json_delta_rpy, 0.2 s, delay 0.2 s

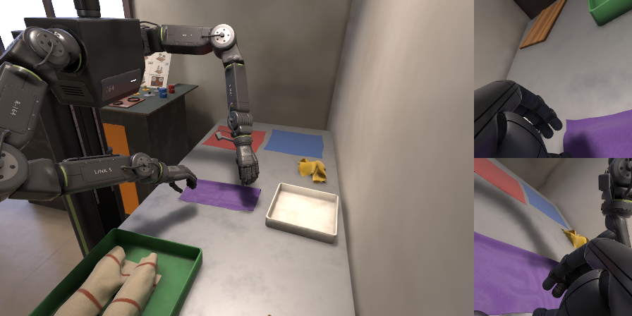R 344 -74 884, 16 28 -95, 53 78 32, 20, tips 13 23 104, 17 56 106, 3 56 105, -11 56 102, -23 57 91. L 519 16 889, 2 -3 -100, -49 87 -4, 24, tips 13 -21 104, 17 -58 105, 3 -58 105, -11 -58 102, -23 -59 92. Base. Camera 678 -727 1383, -21 85 -48, 97 25 3

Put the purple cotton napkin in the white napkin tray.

{"right": {"position": {"x": 5.9, "y": -5.3, "z": 4.8}, "rotation": {"roll": -2.1, "pitch": 1.6, "yaw": -5.7}}, "left": {"position": {"x": -11.9, "y": 22.1, "z": 6.8}, "rotation": {"roll": -0.5, "pitch": -0.4, "yaw": 5.7}}}
